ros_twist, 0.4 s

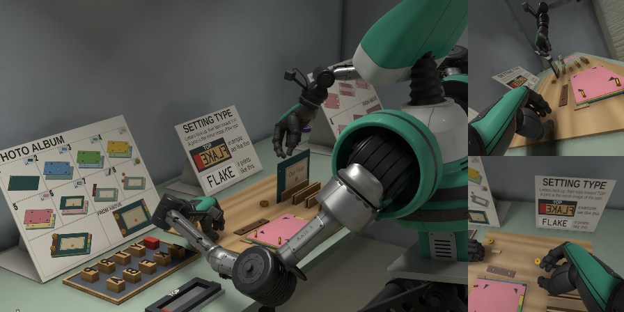R 515 -206 940, -23 53 -82, 90 -21 -38, 15, tips 15 32 125, 23 62 126, 6 62 126, -10 40 66, -21 39 59. L 540 70 805, -4 -51 -86, -25 84 -49, 12, tips 15 -34 124, 21 -61 126, 4 -61 125, -12 -61 122, -28 -64 109. Base. Camera -424 1378 1522, 55 -78 -31, -82 -57 0

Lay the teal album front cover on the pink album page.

right_twist: {linear: {x: 0.050, y: -0.218, z: -0.004}, angular: {x: 0.39, y: -0.85, z: 0.15}}
right_gripper: {position: 0.015}
right_thumb: {thumb_x: 0.000, thumb_y: 0.000, thumb_z: 0.000}
right_index: {index_x: 0.000, index_y: 0.000, index_z: 0.000}
right_middle: {middle_x: 0.000, middle_y: 0.000, middle_z: 0.000}
right_ring: {ring_x: 0.000, ring_y: 0.000, ring_z: 0.000}
right_little: {little_x: 0.000, little_y: 0.000, little_z: 0.000}
left_twist: {linear: {x: 0.000, y: 0.000, z: 0.000}, angular: {x: 0.00, y: 0.00, z: 0.00}}
left_gripper: {position: 0.032}
left_thumb: {thumb_x: 0.000, thumb_y: -0.002, thumb_z: 0.002}
left_index: {index_x: 0.000, index_y: 0.000, index_z: 0.000}
left_middle: {middle_x: 0.000, middle_y: 0.000, middle_z: 0.000}
left_ring: {ring_x: 0.000, ring_y: 0.000, ring_z: 0.000}
left_little: {little_x: 0.000, little_y: 0.000, little_z: 0.000}
cmd_vel: {linear: {x: 0.000, y: 0.000}, angular: {z: 0.000}}
